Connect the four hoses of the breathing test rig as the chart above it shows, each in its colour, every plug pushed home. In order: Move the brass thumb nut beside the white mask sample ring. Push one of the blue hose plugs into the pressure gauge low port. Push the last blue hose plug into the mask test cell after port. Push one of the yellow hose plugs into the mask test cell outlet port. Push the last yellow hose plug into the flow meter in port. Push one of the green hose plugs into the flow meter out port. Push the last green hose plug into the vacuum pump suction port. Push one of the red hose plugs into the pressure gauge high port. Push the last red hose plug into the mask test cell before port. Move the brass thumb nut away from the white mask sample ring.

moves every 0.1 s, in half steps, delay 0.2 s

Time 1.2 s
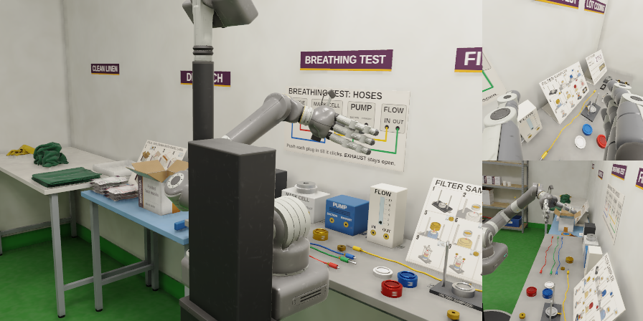C511 R596547605595529490488506401152t500408676i530590678m500590678r470590678e458589588

hold
Ri500503499r500503499
Ri500513494r500513494
Ri500520490r500520490
Ri500528483r500528483
Ri500522485r500522485
Ri500512491r500512491
Ri500506495r500506495
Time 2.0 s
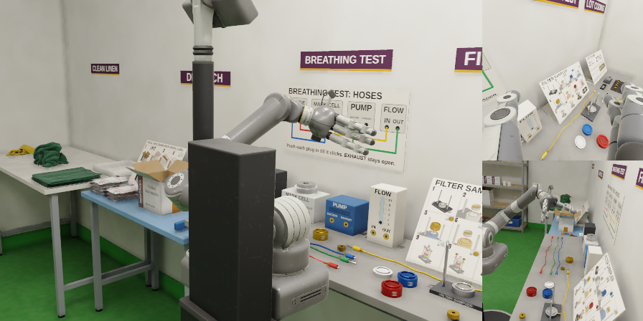C511 R596547605595529490488506401152t500408676i530610668m500590678r470610668e458589588

Ri500503497r500503497
Rt500501500m500499500
R500506500t500509500i500502498m500491500r500502498
R498514502t500512500m500488500
R496514502t500511499m500489499
Rt500509499m500490499
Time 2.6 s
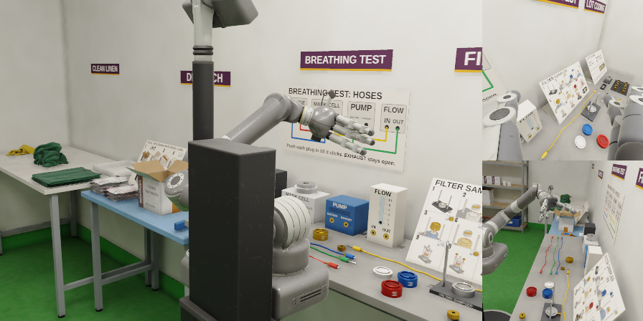C511 R596547605595529490488506401152t500408676i530621660m500589678r470621660e458590588

Rt500508500m500489500
R502500500t500507500m500488500
Rt500507500m500488500
R500500500t500507500m500488500
Rt500507500m500488500
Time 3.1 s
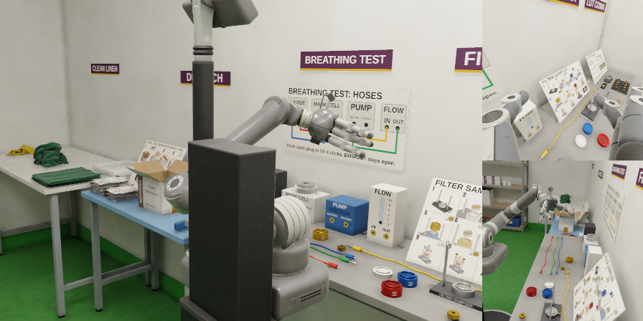C511 R596549606595529490488506401120t500425676i530622660m500568678r470622660e457592588

Rt500508500m500488500
Rt500509499m500488498
R500498498t500509500m500488493
R502498496498502500500t500510500m500488488
R502496492496502498500t500510500m500487485
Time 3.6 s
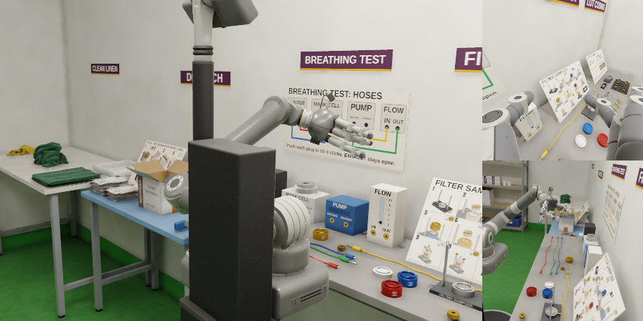C511 R596549606595529490488506401091t500435676i530622660m500550678r470622660e457592588

R504494490494502498500t500510500m500489489e496494498
R504492486492504498500t500509498m500490494e494492496
R504490482490504498500t500511491m500491498e500492500
R506488480486504496500t500512487m500494499e500496500
R506486476484506496500t500512484m500494500e498496500
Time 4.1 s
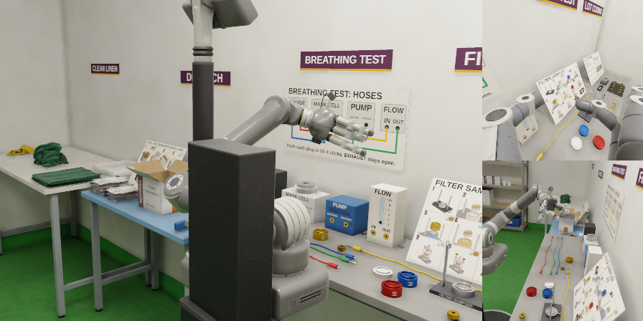C511 R596548603595527487486501401059t500448676i530622660m500531661r470622660e457590588

R504482476484508496500t500512489m500495500
R506480476482508494500t500509494
R506478474478508494500t500507498
R507474472476508494500t500505500
R505470472474508494500t500505501
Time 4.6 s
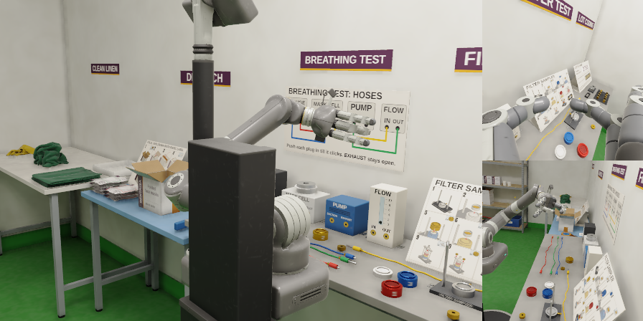C511 R598543597595521478480487403031t500467658i530622660m500522660r470622660e458590588

R505468472472508493500t500504500m500496499
R504466474470508493500t500501500m500500499
R506464476468508493500t500503499m500497498
R506460480466508493500t500508496i500499500m500489494r500499500
R504458484462508493500t500503500i500503497m500502501r500503497
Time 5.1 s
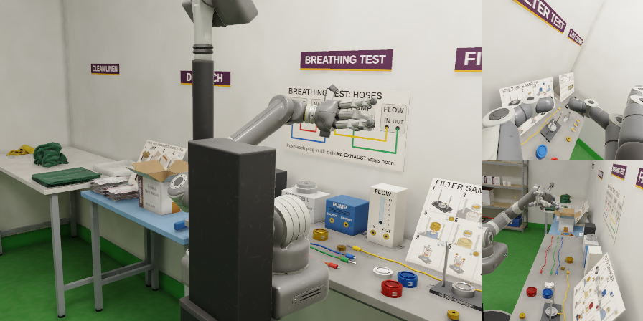C511 R599535589594508467472464411022t500473658i530622660m500519660r470622659e460591590

R504456488460508493500i500505496r500505496
R504456492458506493500t500499502i500505496r500505496
R506456498458506493500i500504496r500504496
R506454504456506493500
R506454512452504495500
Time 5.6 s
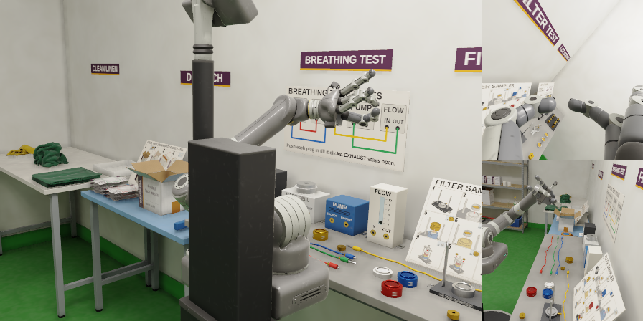C511 R600524585592492461465439429019t500477657i530623659m500519659r470623659e463592593

R508456520450502497500i500504496r500504496
R507458528448500495500
R509460536446498495500
R507462546444494495500
R505466556444490495500
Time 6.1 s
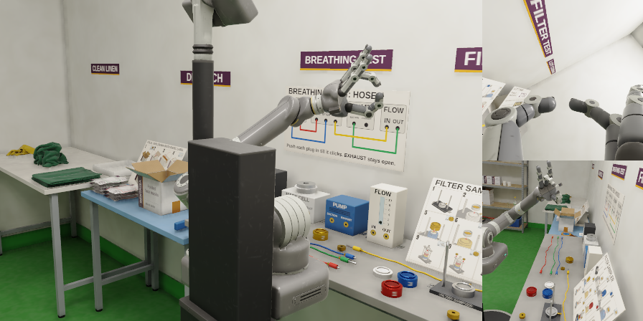C511 R602509589590470467460414469021t500477658i530621660m500521660r470621660e464590594

R505474562448486495500
R501484562456482497500e467446465
R497494554464480499500e449396433
R493502550468478501500
R493508560464472505500
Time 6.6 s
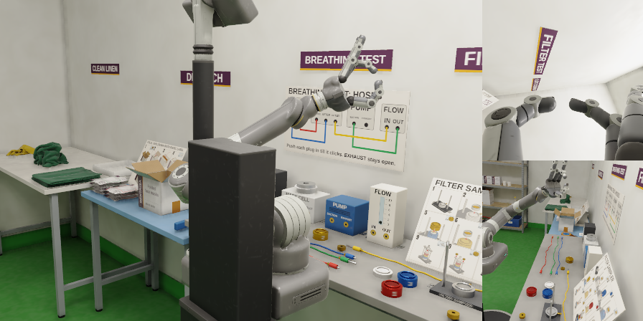C511 R604501605590457494458410510021t500477658i530622660m500521660r470622660e460582589

R491520564462468509500
R489530548470472511500e492512494
R487530534478478512500e498522502
R488534526480480514500e500518502
R488538520480482516500e498512500
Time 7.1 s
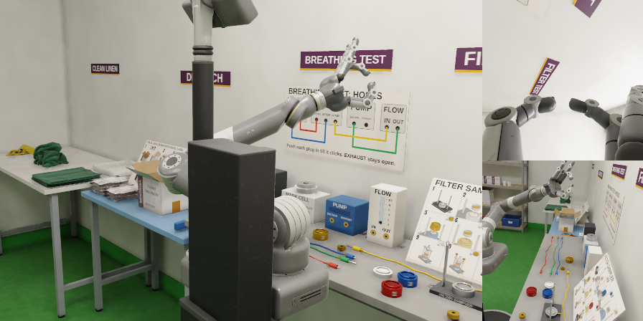C511 R602504618590463522458412524021t500477658i530622660m500521660r470622660e454575583

R490546516478484518500e498510500
R490552512478484520500e498508500
R490560506476486522500e500502500
R492568498474490523500e502498500
R496578492470492525500e500490498
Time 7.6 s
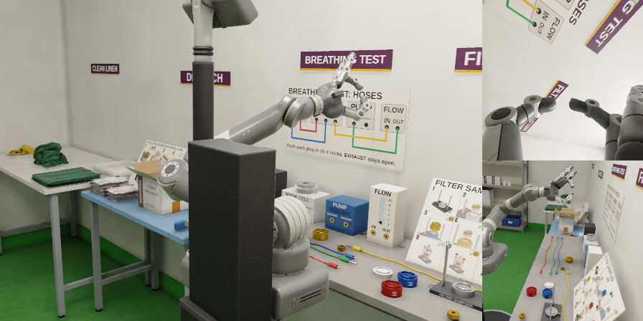C511 R599515624589481541466413535021t500477658i530622660m500521660r470622660e454580583

R502592484463492527500e504476498
R510612474451492531500e506454496
R521620470443490531500e508434496
R524608474446488525500e514422494
R522592478450486519500e518422492
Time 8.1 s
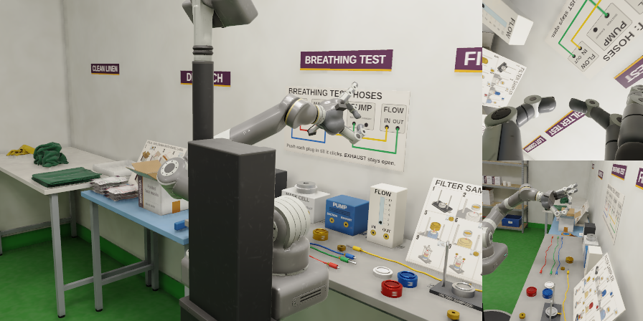C511 R598542621585521549483423562021t500477658i530622660m500521660r470622660e454577583

R516580484456484515500e518426490
R510572490460480513500e520428488
R508566494462478511500e520434488
R504562494464478509500e522438486
R498560496468476509500e522440484
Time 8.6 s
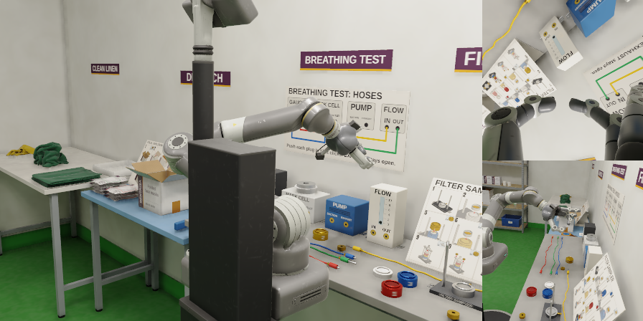C511 R603568615572556542482456588021t500477658i530622660m500521660r470622660e458557581

R494556498470474509500e524444484
R492552500470472507500e524446482
R488548500474472508500e524448482
R484546500476472508500e526450483
R484542502478470508500e526454483
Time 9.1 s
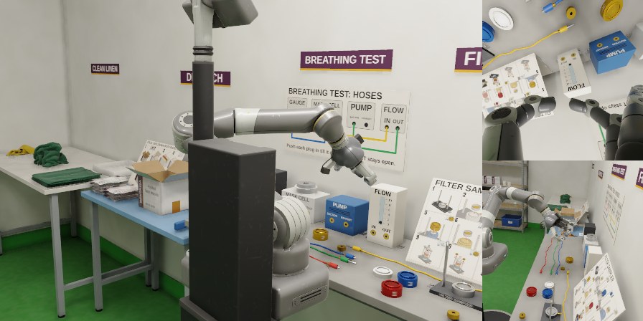C511 R602585615557573537462483591021t500477658i530622660m500521660r470622660e465541576

R482538504480470508500e526458483
R482534504482472506500e526460483
R480532504484472506500e524462482
R480530504484472506500e524466482
R480526504486474506500e524468482
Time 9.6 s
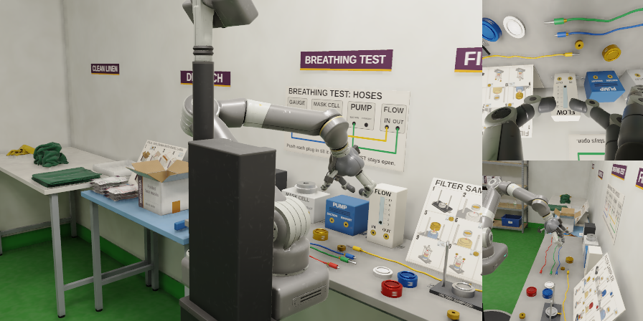C511 R597597615542584535438498579021t500477658i530622660m500521660r470622660e471529572

R480522504488474504500e522470484
R480520504490474504500e520472484
R482518504492476504500e520476486
R484514502492480504500e518478486
R484512504494482504500e518480486
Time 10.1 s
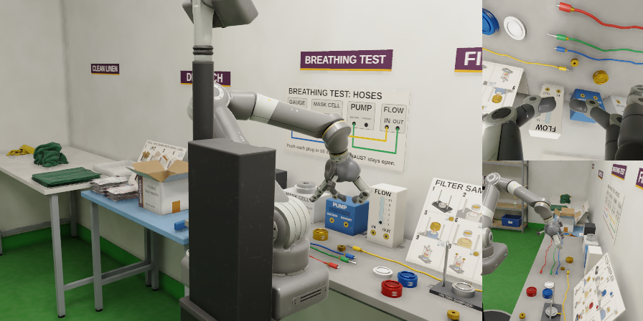C511 R591604616529590533420504560021t500477658i530622660m500521660r470622660e478521567

R484512504494482502500e516482488
R486510502496484502500
R488508502496486502500
R490506502496488502500
R492504502498490502500e512490490
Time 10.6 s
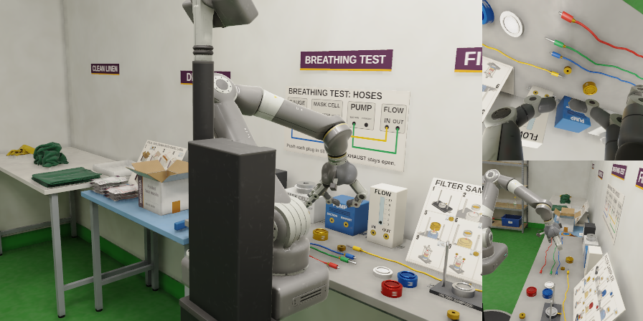C511 R586608617521592532410506544021t500477658i530622660m500521660r470622660e482516564

R494502502498492502500e510490490
R496502500
R498502500500498500500
hold
hold
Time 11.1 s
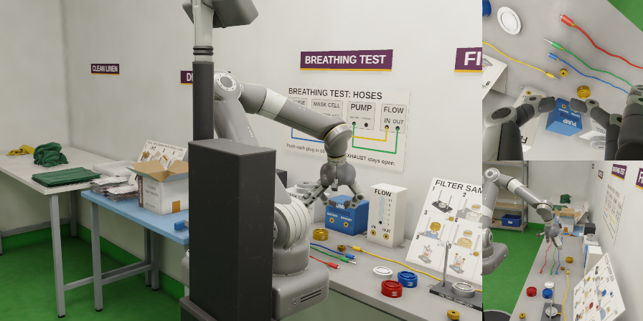C511 R584609618517593531407505536021t500477658i530622660m500521660r470622660e484514562

hold
hold
R502514506496500504500
R506534514492500508500
R512556522486498512500
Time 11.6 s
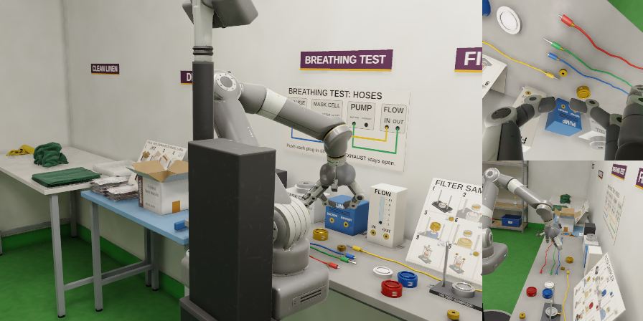C511 R584610618517594531407505536021t500477658i530622660m500521660r470622660e484514562

R513570528482498514500e553528577
R515580530480500516500e556548591
R515586532478500518500e562558591
R513572526482498516500
R510548518488498512500
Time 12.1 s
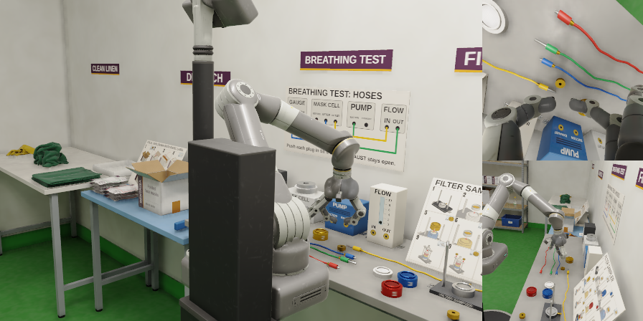C511 R586625624506598517406500535021t500477658i530622660m500521660r470622660e496520579

R504524508
R502510504500500502500
hold
R500498500500500500500
hold
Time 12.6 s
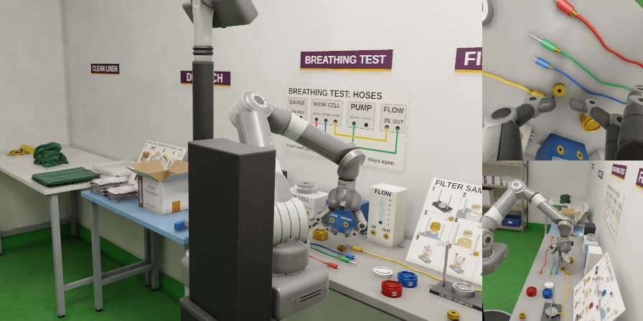C511 R588638628497600507406495534021t500477658i530622660m500521660r470622660e506529591

hold
R500504500t500498500m500502500
R500508500t500490500m500510500
R502514500500500498500t500489501m500510500
R502520498t500492500m500508500
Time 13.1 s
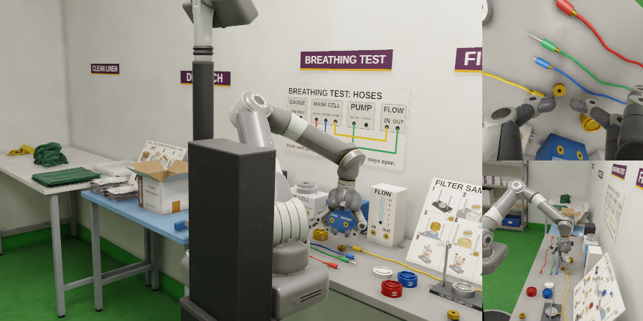C511 R588638628497600507406495534023t500476658i530622660m500522660r470622660e506529591

R502522498500500498500t500496500
R502520498498502498500
R502520500498502498500
R502522500500500498500
R502526500
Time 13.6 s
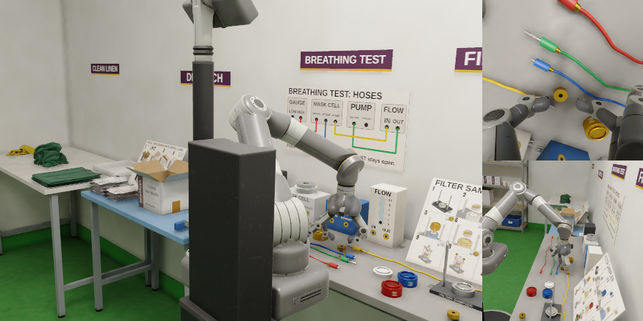C511 R589643628498600506406496535041t500467658i530622660m500531660r470622660e506532593

R500526500
R500520500
R500512500
R500506498
hold
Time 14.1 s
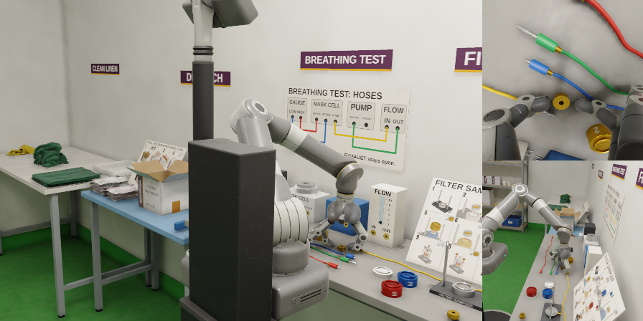C511 R589650628499600506406497535042t500466658i530622660m500531660r470622660e507535595

R500500500
Rt500507500i500503497m500496500r500503497
Rt500515500m500488500
Rm500488500
Rt500503500m500496500
Rt500497499i500502498m500499498r500502498
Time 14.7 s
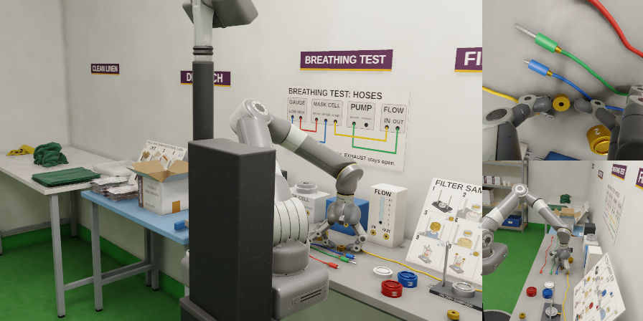C511 R589650628499600506406497535033t500471658i530621660m500528660r470621660e507535596

Rt500499497i500499501m500495496r500499501
Rt500501497i500495504m500493496r500495504
Ri500493506m500495498r500493506
Rt500505499i500492506m500495499r500492506
Ri500493505m500495499r500493505
